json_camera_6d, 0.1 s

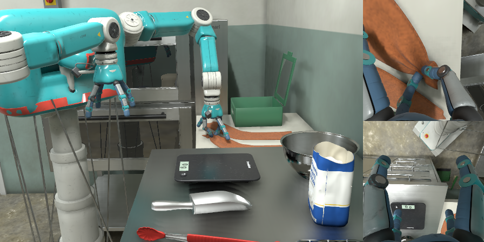R -198 -36 962, 4 96 29, 71 -23 66, 126, tips 0 -73 123, 72 0 123, 0 72 123, -72 0 123. L 122 54 1336, 4 96 29, -86 18 -48, 2, tips 0 4 121, 98 0 106, 0 -11 122, -98 0 106. Base. Camera 460, -4 -96 -29
{"right": {"position": [-0.198, -0.036, 0.962], "rotation": [-0.701, -0.181, 0.690, 0.712, -0.235, 0.662], "gripper": 0.126, "thumb": [0.000, -0.073, 0.123], "index": [0.072, 0.000, 0.123], "middle": [0.000, 0.072, 0.123], "ring": [-0.072, 0.000, 0.123]}, "left": {"position": [0.122, 0.054, 1.336], "rotation": [0.509, 0.227, -0.830, -0.859, 0.183, -0.477], "gripper": 0.002, "thumb": [0.000, 0.004, 0.121], "index": [0.098, 0.000, 0.106], "middle": [0.000, -0.011, 0.122], "ring": [-0.098, 0.000, 0.106]}, "base": [0.000, 0.000, 0.000]}

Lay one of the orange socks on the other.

{"right": {"position": [-0.197, -0.036, 0.962], "rotation": [-0.701, -0.182, 0.690, 0.712, -0.234, 0.662], "gripper": 0.126, "thumb": [0.000, -0.073, 0.123], "index": [0.072, 0.000, 0.123], "middle": [0.000, 0.072, 0.123], "ring": [-0.072, 0.000, 0.123]}, "left": {"position": [0.120, 0.056, 1.337], "rotation": [0.509, 0.229, -0.830, -0.860, 0.177, -0.478], "gripper": 0.000, "thumb": [0.000, -0.002, 0.118], "index": [0.099, 0.000, 0.106], "middle": [0.000, 0.001, 0.116], "ring": [-0.098, 0.000, 0.106]}, "base": [0.000, 0.000, 0.000]}
